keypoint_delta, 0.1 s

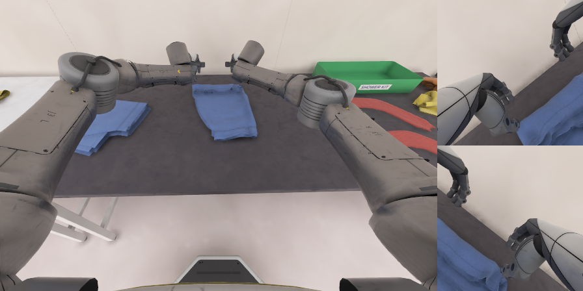R 82 393 825, -5 94 34, -12 -35 93, 40, tips 14 23 134, 25 79 136, 6 79 136, -11 79 131. L -114 394 823, 5 94 35, -10 35 -93, 40, tips 14 -22 134, 25 -78 135, 6 -79 135, -11 -79 131. Base. Head 0 49. Camera 481, 0 75 66, 100 0 0

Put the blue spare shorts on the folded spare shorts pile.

R500500498501501493501499502t500498500i500502500m500502500r500502500 L500499497500503494500501503t499503500i500497500m500498500r500497500 B500500500 E500500
